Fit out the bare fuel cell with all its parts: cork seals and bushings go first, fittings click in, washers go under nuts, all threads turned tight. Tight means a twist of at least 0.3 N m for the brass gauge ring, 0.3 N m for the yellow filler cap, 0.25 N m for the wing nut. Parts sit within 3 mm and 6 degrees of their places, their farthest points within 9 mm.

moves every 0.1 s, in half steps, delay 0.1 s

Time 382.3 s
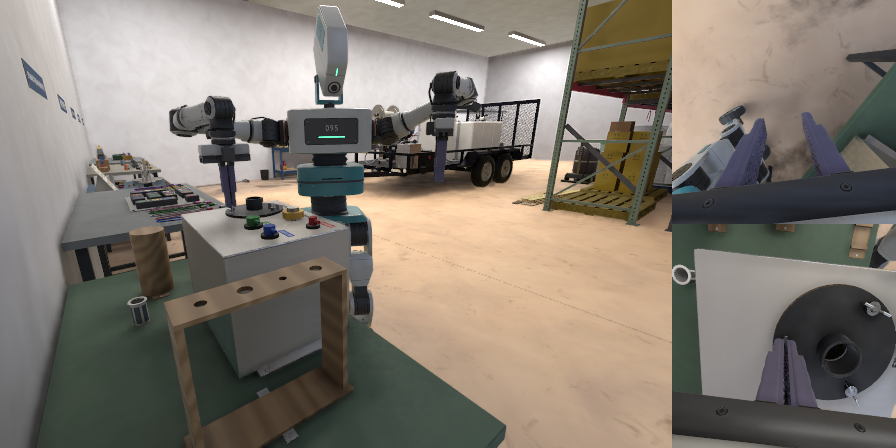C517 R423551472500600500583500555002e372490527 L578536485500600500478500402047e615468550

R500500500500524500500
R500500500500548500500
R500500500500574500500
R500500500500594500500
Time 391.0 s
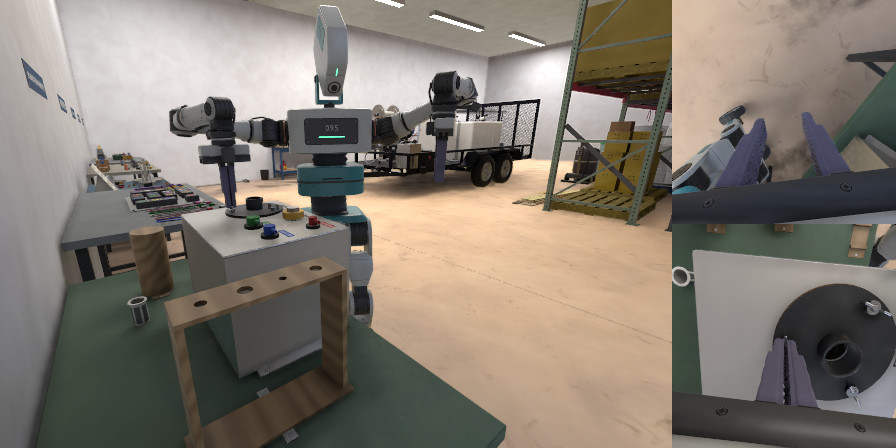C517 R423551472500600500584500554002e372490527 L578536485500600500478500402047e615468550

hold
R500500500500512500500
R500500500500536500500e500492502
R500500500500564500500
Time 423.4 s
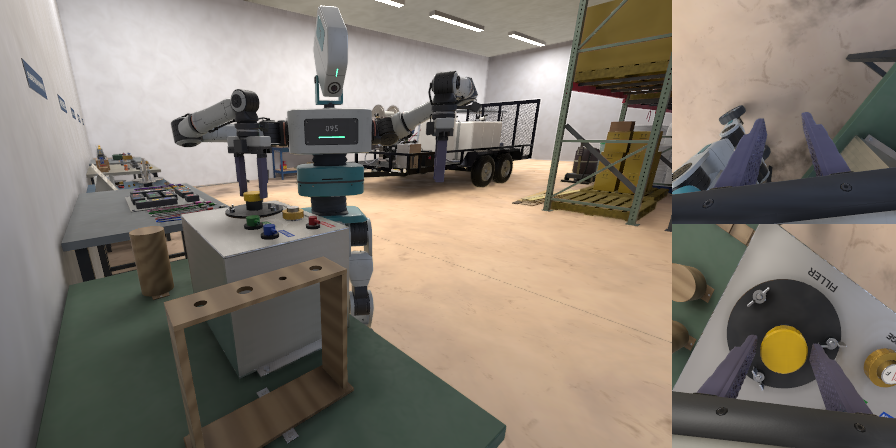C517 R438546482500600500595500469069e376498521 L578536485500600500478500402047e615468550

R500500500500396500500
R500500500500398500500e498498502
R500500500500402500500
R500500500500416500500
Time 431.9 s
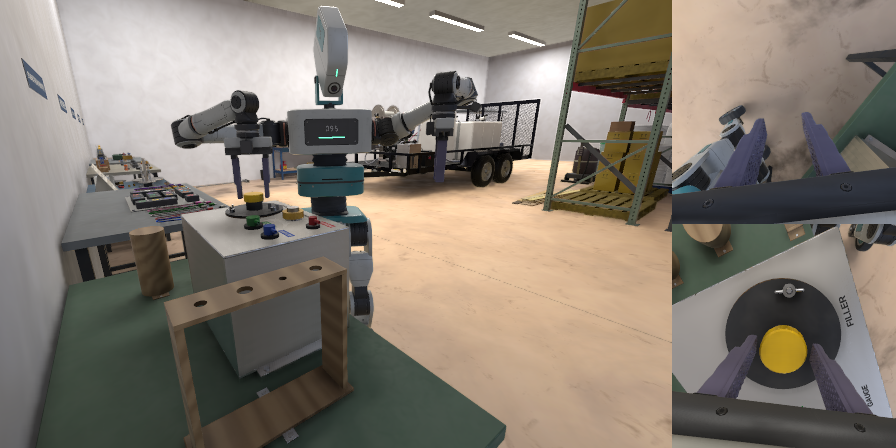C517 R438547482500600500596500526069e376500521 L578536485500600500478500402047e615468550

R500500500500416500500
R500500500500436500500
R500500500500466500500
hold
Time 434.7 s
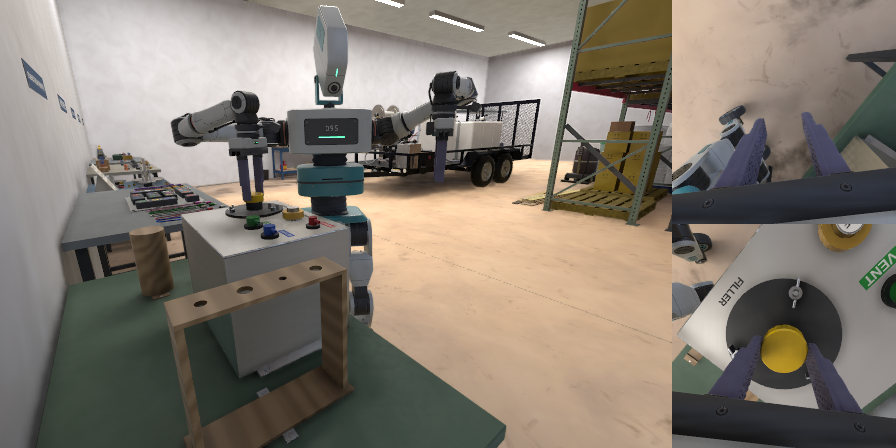C517 R438547482500600500449500414057e376497521 L578536485500600500478500402047e615468550

R500502502500604500500
R500502502500602500500
R500502502500602500500e496492504
R500502502500604500500
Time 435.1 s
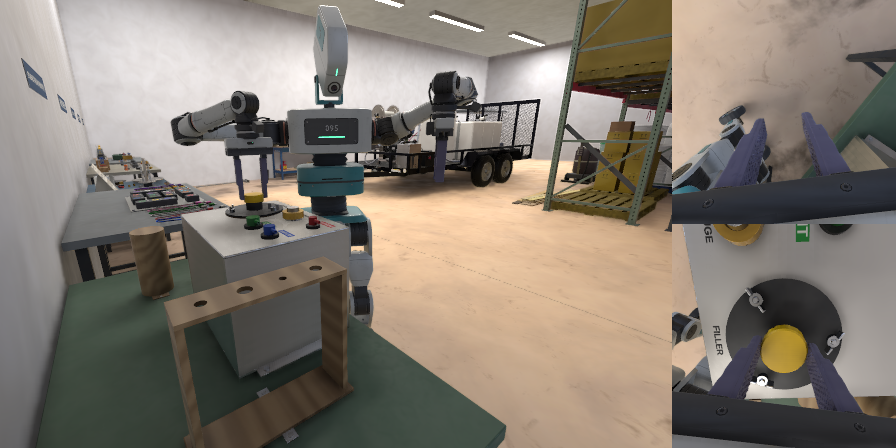C517 R438547482500600500404500473057e376496521 L578536485500600500478500402047e615468550

R500500502500604500500
R500500502500602500500
R500500502500602500500
R500500502500604500500
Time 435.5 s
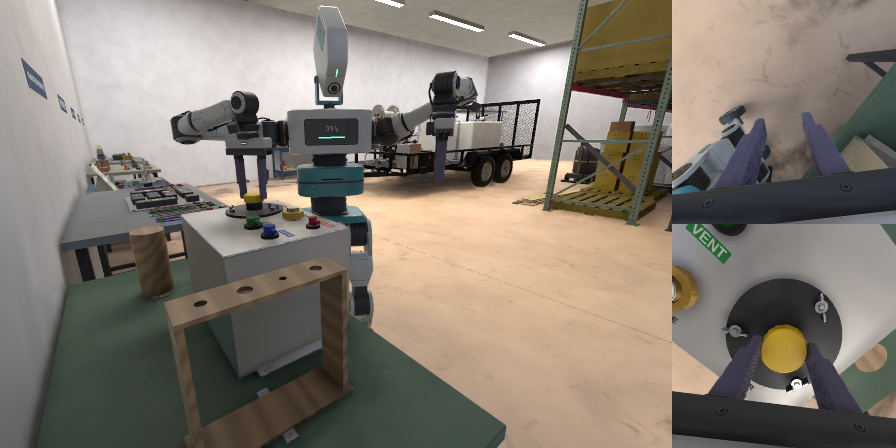C517 R437547482500600500413500549057e376496521 L578536485500600500478500402047e615468550

R500500502500604500500
R500500502500604500500e498494502
R500500502500602500500
R500502502500600500500
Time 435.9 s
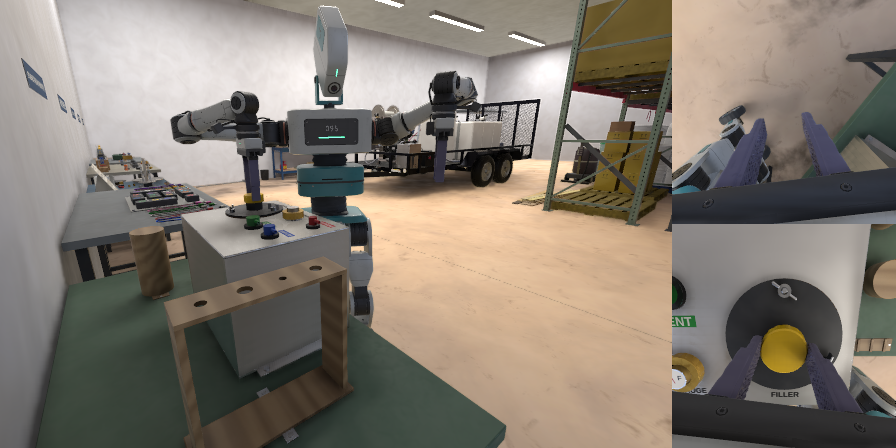C517 R437547482500600500472500596057e375495522 L578536485500600500478500402047e615467550

R500500502500584500500
R500500502500562500500
R500500502500534500500
R500500502500512500500
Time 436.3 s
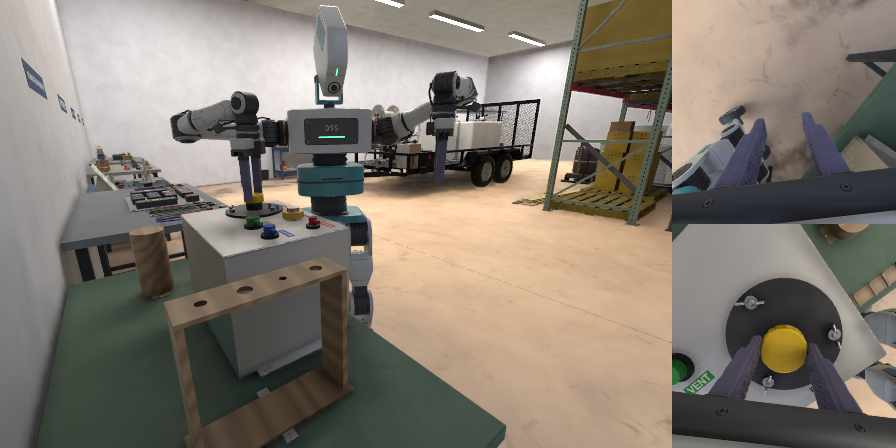C517 R437547482500600500527500596057e375495522 L578536485500600500478500402047e615467550

hold
hold
R500500502500498500512
hold
hold
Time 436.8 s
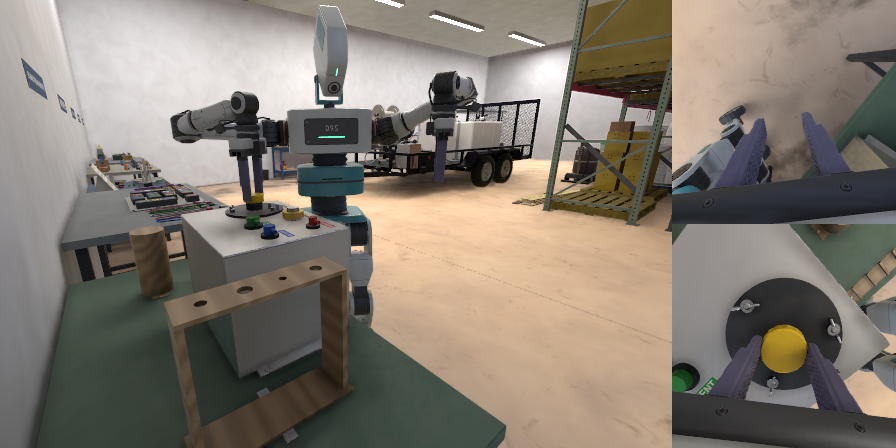C517 R437547482500600500529500596059e375495522 L578536485500600500478500402047e615467550

hold
R500500500500488500500e498496502
R500500500500464500500
R500500500500438500500
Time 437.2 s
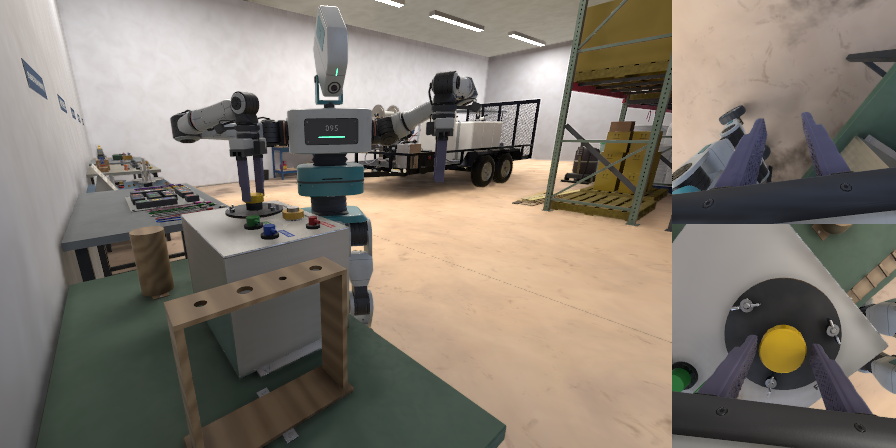C517 R437547482500600500522500598069e375494522 L578536485500600500478500402047e615468550

R500500500500416500500
R500500498500402500500
R502500498500398500500e502500498
R502500500500398500500
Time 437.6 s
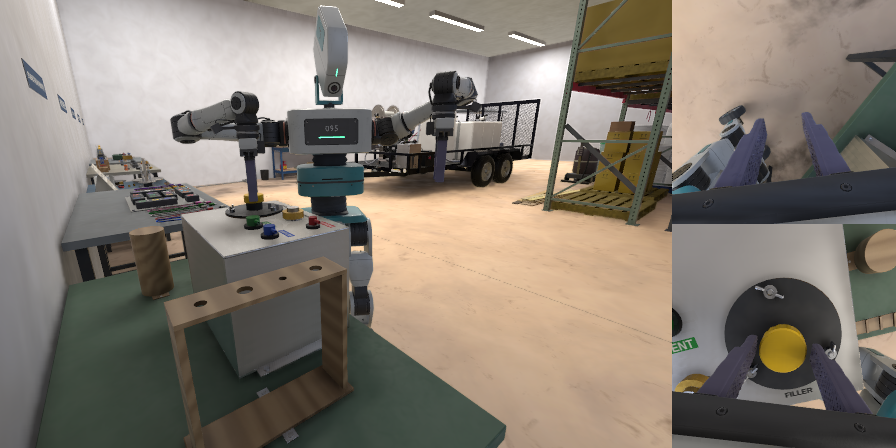C517 R437547482500600500459500591069e376495521 L578536485500600500478500402047e615468550

R500500500500396500500
R498500500500396500500
R500500500500398500500
R500500500500398500500e500498500
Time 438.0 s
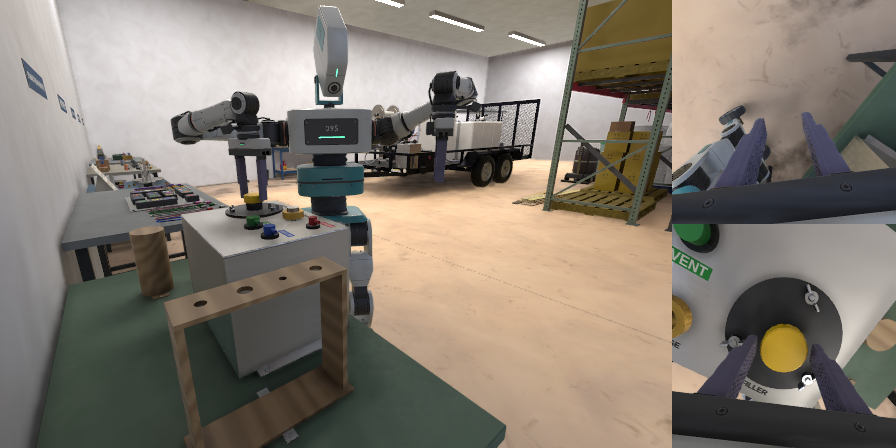C517 R438547482500600500407500536069e376496521 L578536485500600500478500402047e615468550

R500500500500398500500
R500500500500398500500
R500502500500396500500
R500500500500396500500
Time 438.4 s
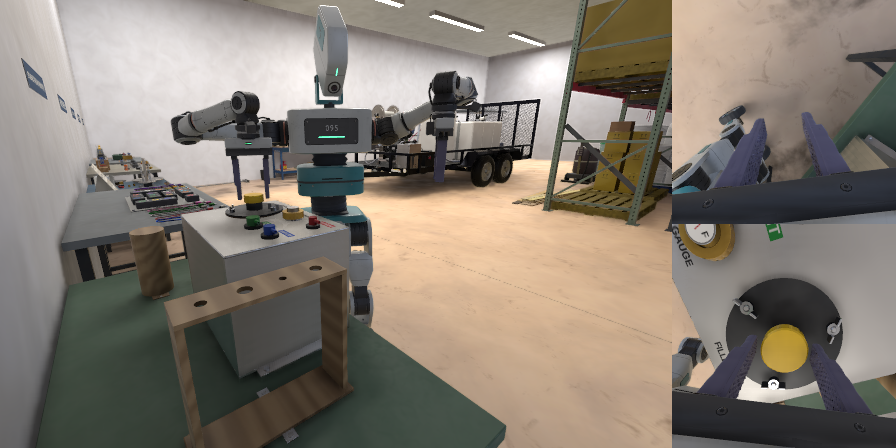C517 R438547482499600500408500461069e376497521 L578536485500600500478500402047e615467550

R500498500500398500500
R500500500500398500500e498496502
R500502500500396500500
R500500500500396500500
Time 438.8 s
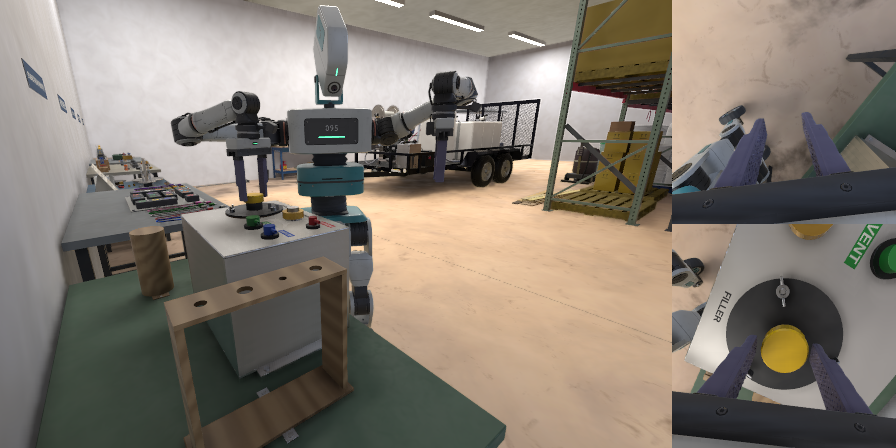C517 R438547482499600500461500408069e376497521 L578536485500600500478500402047e615468550

R500500500500398500500
R500500500500398500500
R500500500500398500500
R500500500500398500500
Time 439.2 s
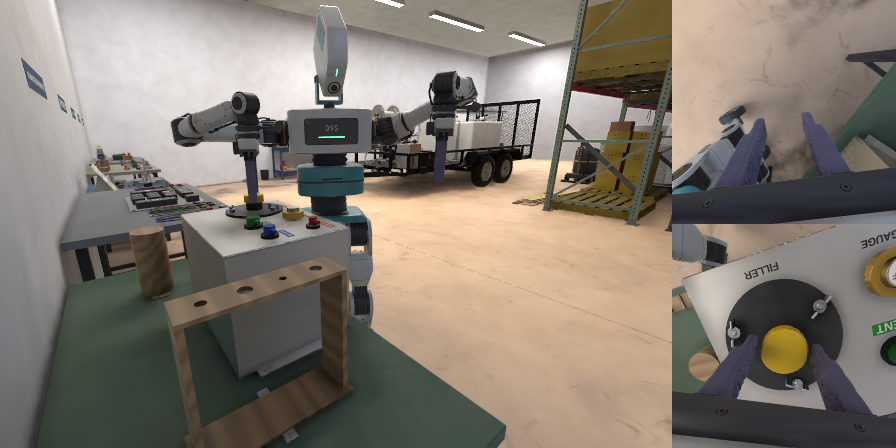C517 R438547482500600499537500407069e376498521 L578536485500600500478500402047e615468550

R500500500500396500500
R500500500500396500500e498498502
R500500500500398500500
R500500500500398500500
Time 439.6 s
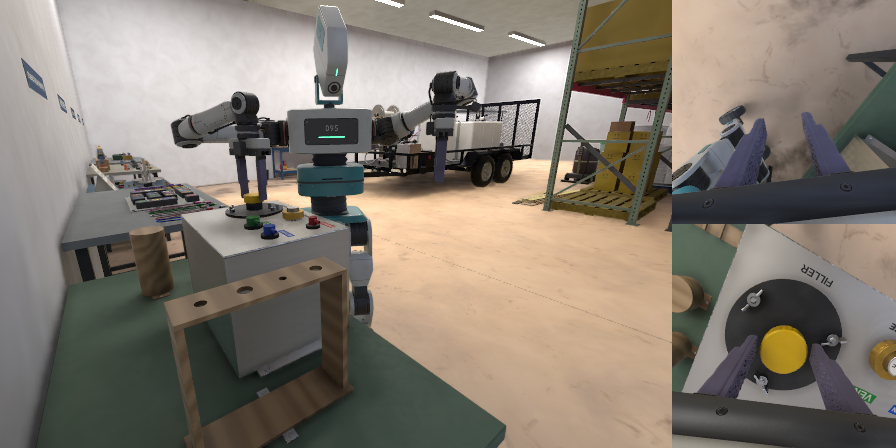C517 R438547482500600499591499459069e376498521 L578536485500600500478500402047e615467550

R500500500500398502500
R500500500500408502500
R500500500500426500500
R500500500500452500500
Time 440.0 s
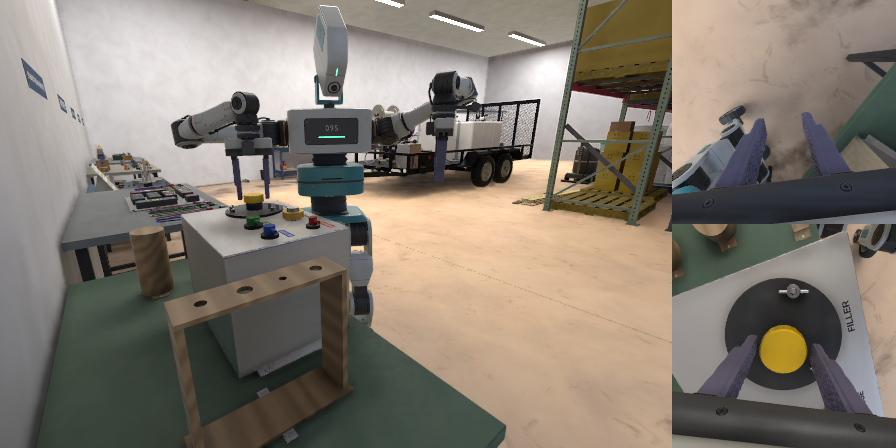C517 R438547482500600500596500529069e376499521 L578536485500600500478500402047e615467550

R500500500500478500500
R500500500
hold
R500500500500502500460
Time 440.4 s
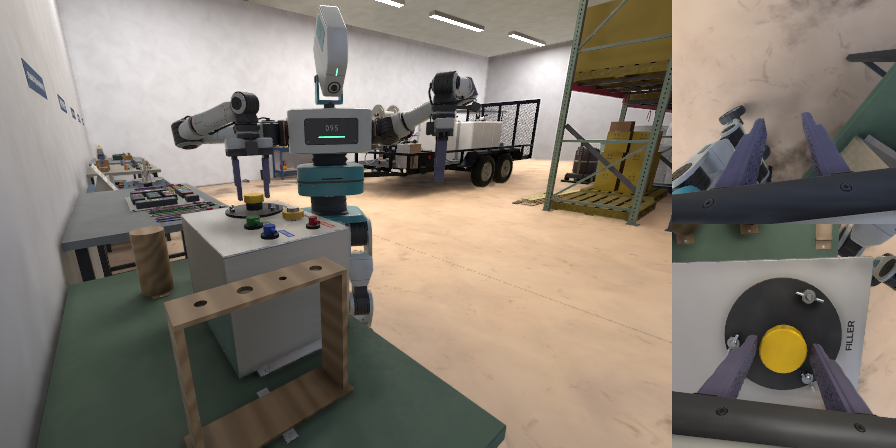C517 R438547482500600500590500544069e376500521 L578536485500600500478500402047e615467550

R500500500500500500460
R500500500500500500460
hold
R502500502500500500460
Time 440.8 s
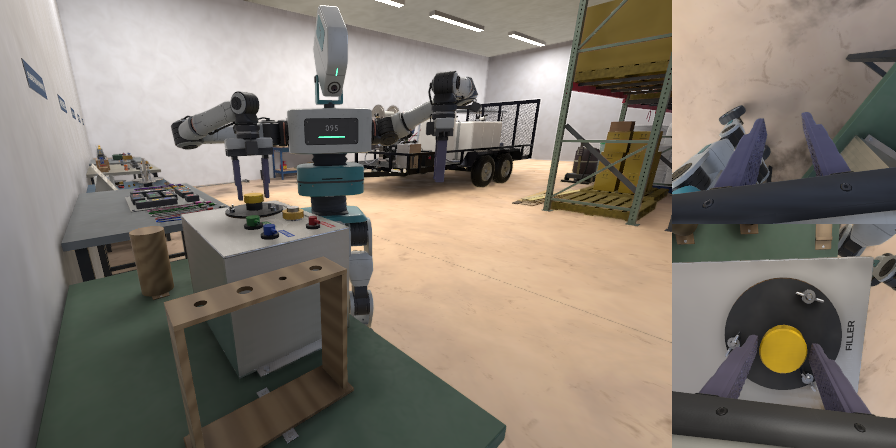C517 R437547482500600500590500543057e376500521 L578536485500600500478500402047e615467550

R500500502500500500490
R500500500500512500490
R500500500500536500490
R500500500500562500500e500492502
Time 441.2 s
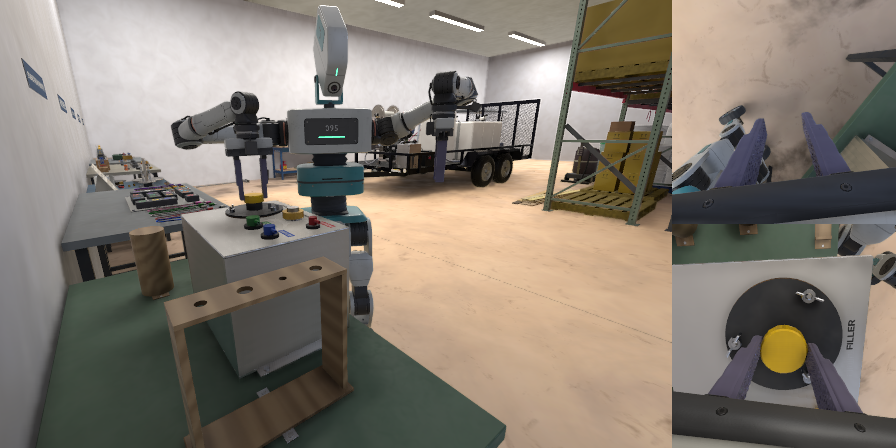C517 R437547482500600500593500537057e376500521 L578536485500600500478500402047e615467550

R500500500500584500500
R500500500500596500500
R500500500500600500500
R500500500500602500500
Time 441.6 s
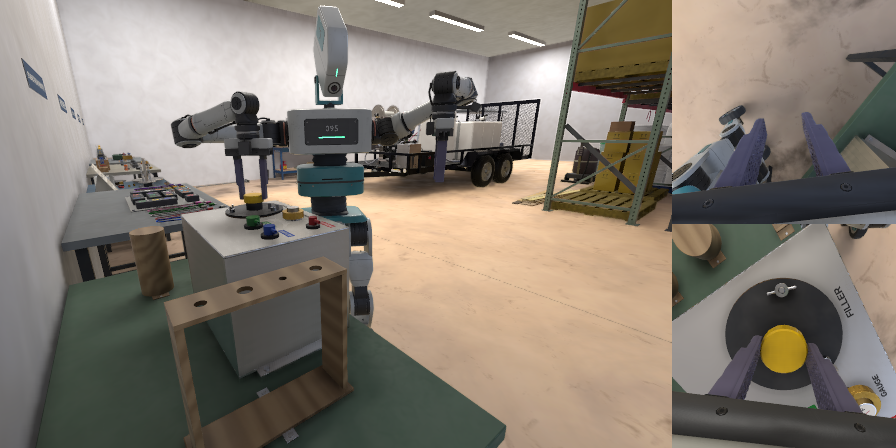C517 R438547482500600500597500474057e376499521 L578536485500600500478500402047e615468550

R500500500500602500500
R500500500500602500500e498492502
R500500502500602500500
R500500502500602500500
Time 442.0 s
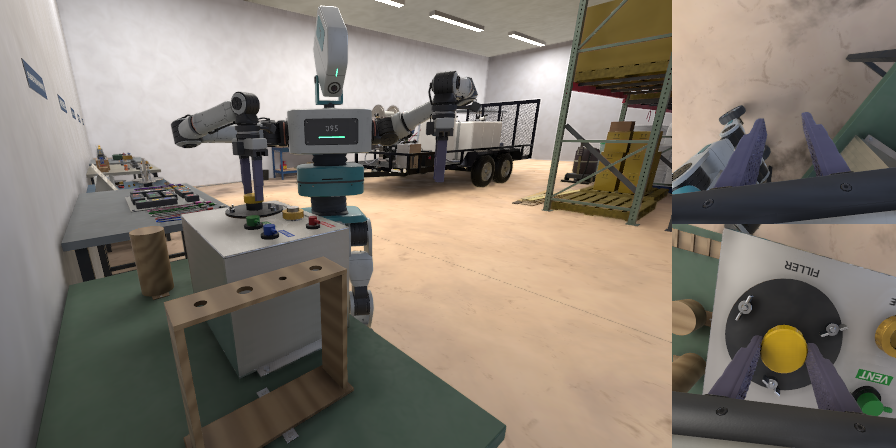C517 R438548482500600500552500414057e376498521 L578536485500600500478500402047e615467550

R500500502500602500500
R500500502500602500500
R500500502500602500500
R500500502500602500500e498494502
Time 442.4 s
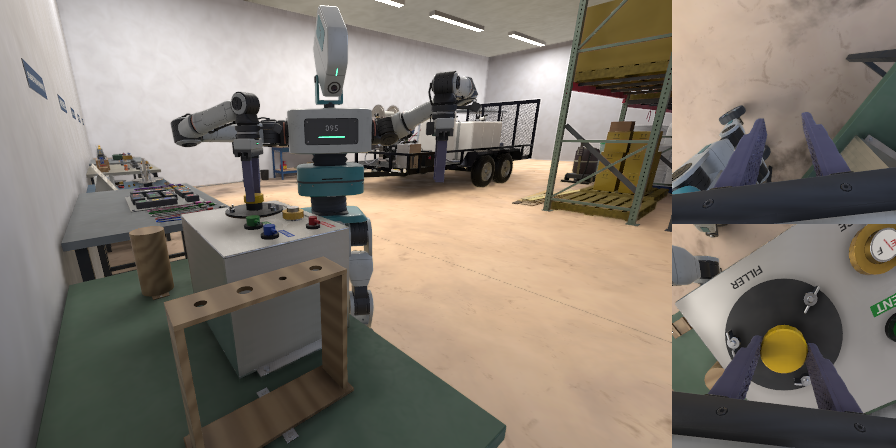C517 R438548482500600500478500403057e376498521 L578536485500600500478500402047e615467550

R500500502500602500500
R500500502500602500500
R500500502500602500500
R500500502500600500500
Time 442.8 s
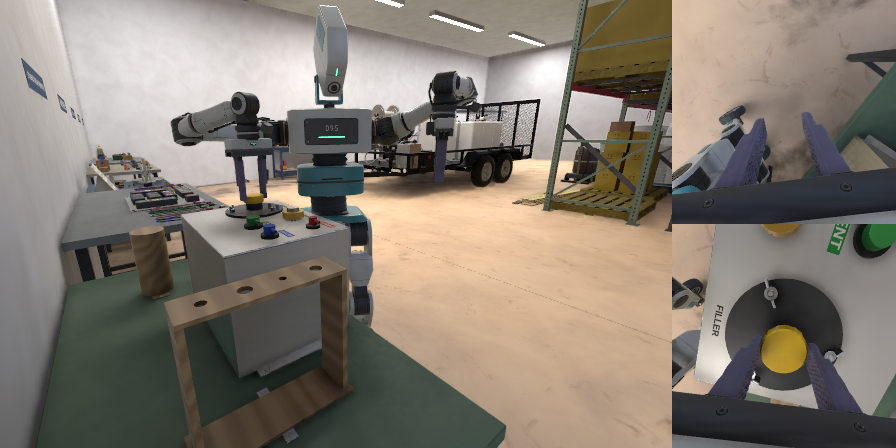C517 R438548482500600500416500445057e376497521 L578536485500600500478500402047e615467550

R500500502500600500500e496490504
R500500502500602500500
R500500502500602500500
R500500502500602500500
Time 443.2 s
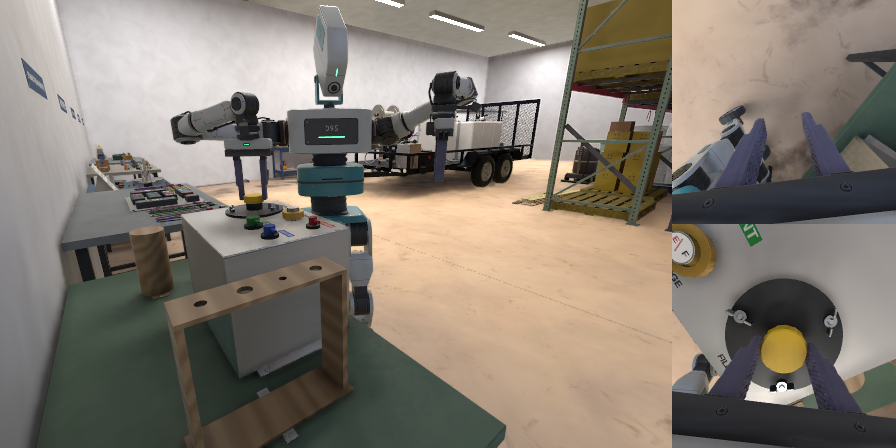C517 R437548482500600500402500518057e376496521 L578536485500600500478500402047e615468550

R500500502500602500500
R500500502500592500500
R500500502500574500500
R502500502500548500500
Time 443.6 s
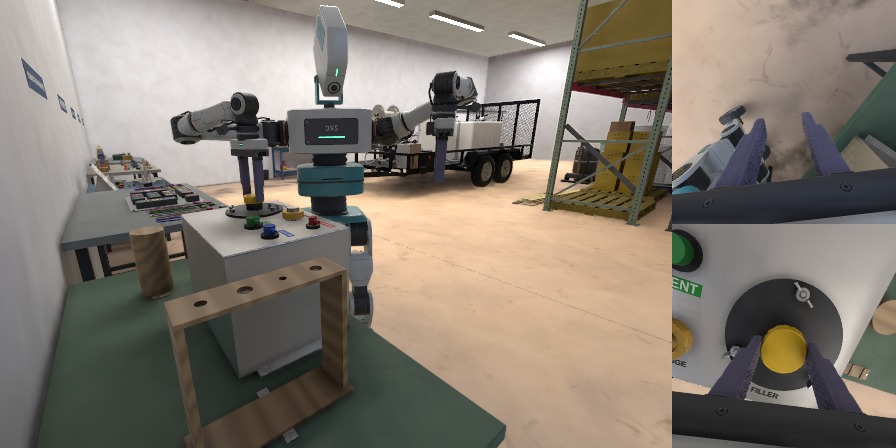C517 R437548482500600500437500578057e375496522 L578536485500600500478500402047e615468550

R502500502500520500500
R502500502500504500500
hold
hold
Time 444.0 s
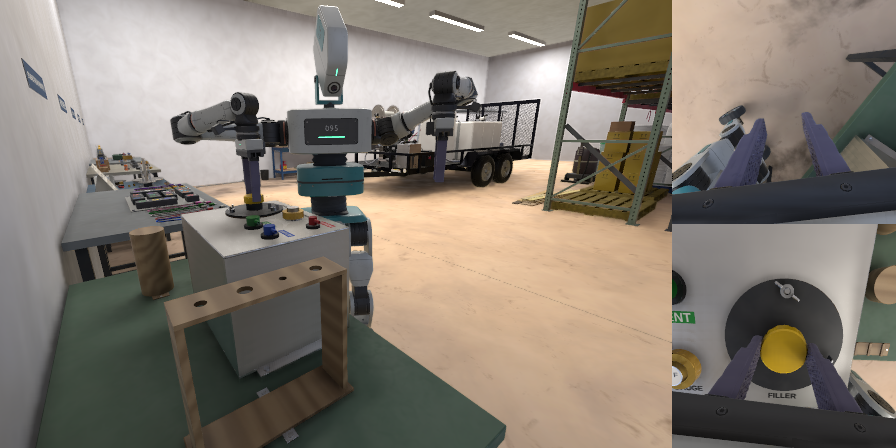C517 R437548482500600500450500587057e376496522 L578536485500600500478500402047e615468550

R502500502500512500500
R502500502500526500500
R502500502500540500500
R502500502500550500500e498494502
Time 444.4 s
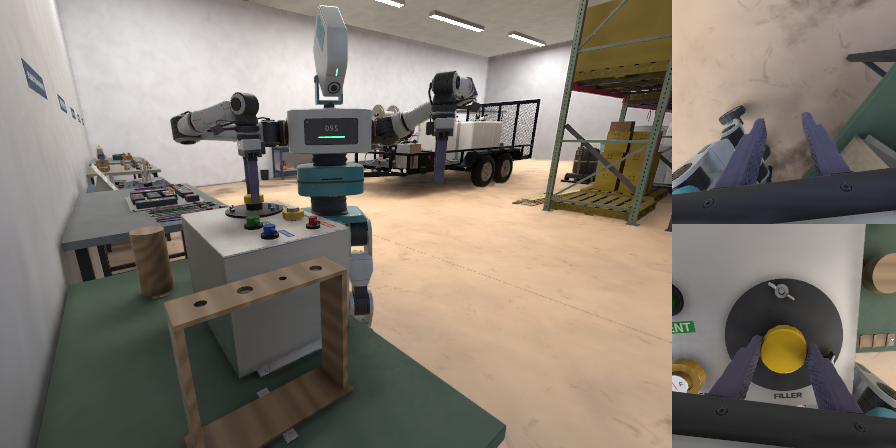C517 R437548482500600500467500594057e375496522 L578536485500600500478500402047e615468550

R502500502500546500500
R502500502500534500500
R502500502500518500500
hold
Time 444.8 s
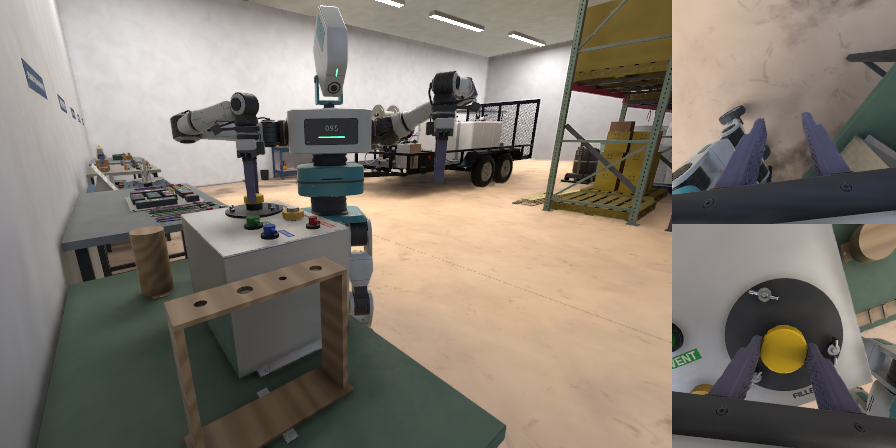C517 R437548482500600500491500600057e375495522 L578536485500600500478500402047e615468550

hold
R502500502500512500500
R502500502500522500500
R502500502500528500500
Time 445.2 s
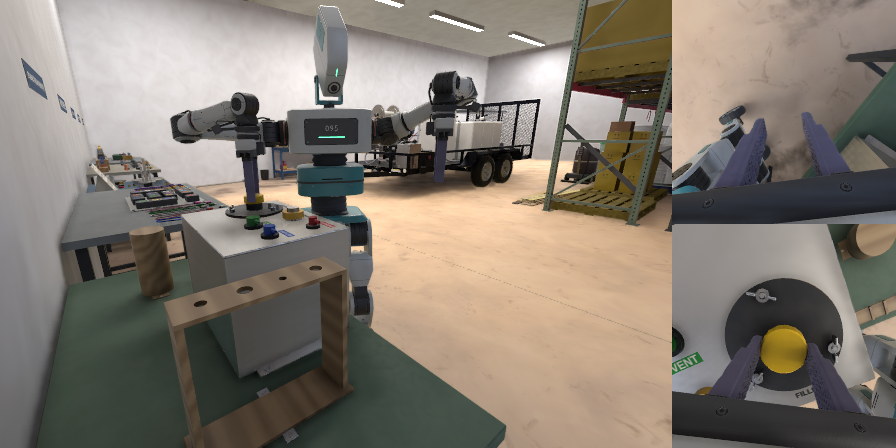C517 R437548482500600500497500600057e375495522 L578536485500600500478500402047e615468550

R502500502500528500500
R500500502500522500500
hold
hold
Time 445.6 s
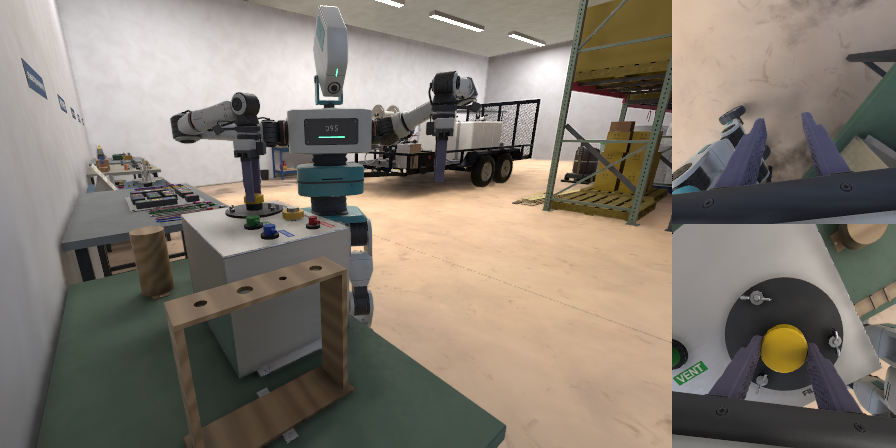C517 R438548482500600500506500600057e376495522 L578536485500600500478500402047e615468550

R500500502500510498514
hold
hold
hold
R500500498500504500500
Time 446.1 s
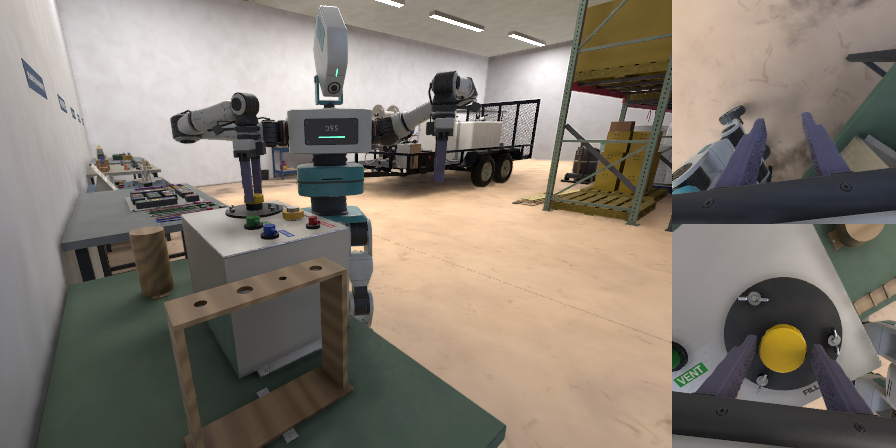C517 R438548482500600500509500600071e375495522 L578536485500600500478500402047e615468550

hold
R500500500
hold
hold
R500486500
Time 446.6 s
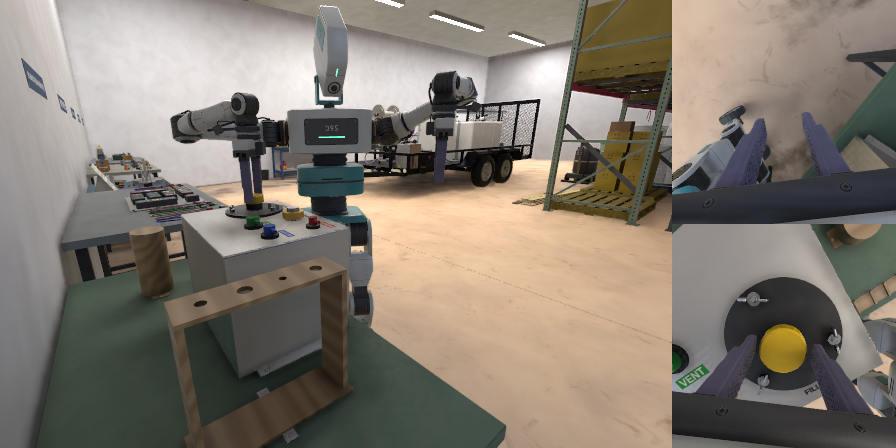C517 R438548482500600500510500599071e375495522 L578536485500600500478500402047e615468550

R500468500
R500448500
R500434500500500500519e508464497
R500422500e512440501
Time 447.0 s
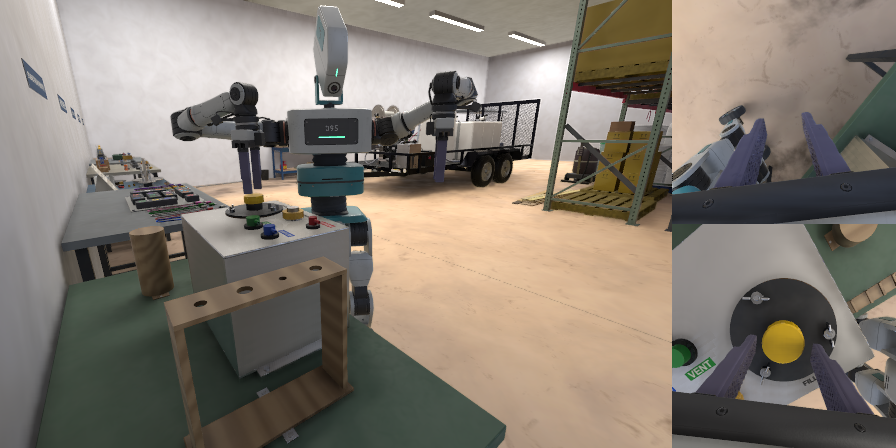C517 R438538482501600500510500599071e376490521 L578536485500600500478500402047e615468550

R500420500e511432507
R500436500e511444507
R500458500e509458507
R500480500
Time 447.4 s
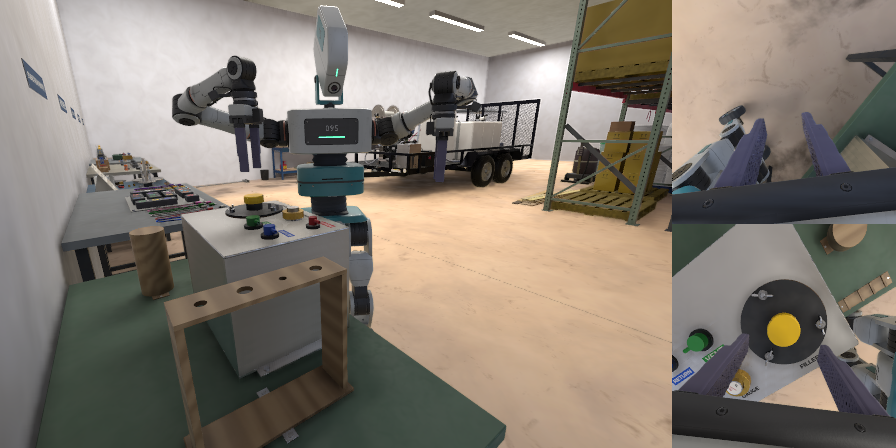C517 R438524482500600500510500599090e378478523 L578536485500600500478500402047e615468550

hold
hold
hold
hold
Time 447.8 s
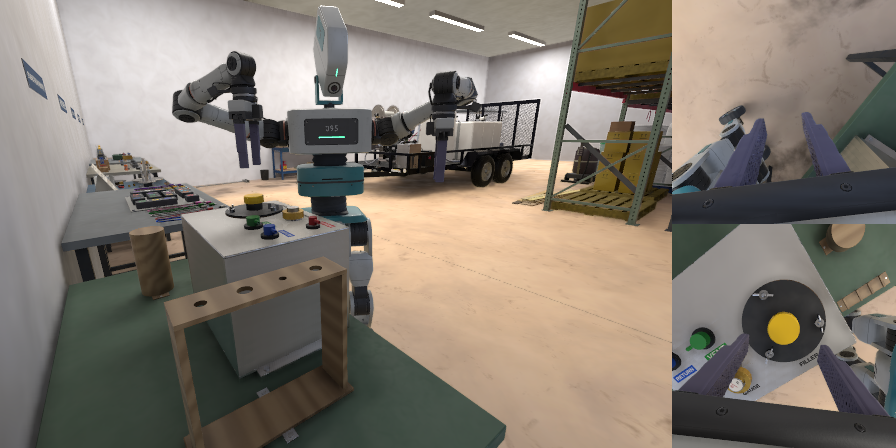C517 R438523482500600500510500599090e378478523 L578536485500600500478500402047e615468550

hold
hold
hold
hold
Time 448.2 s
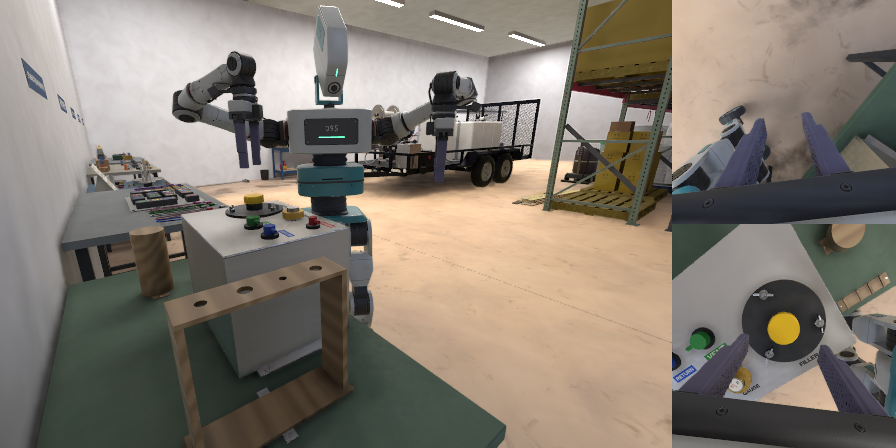C517 R438523482500600500510500599090e378478523 L578536485500600500478500402047e615468550

done
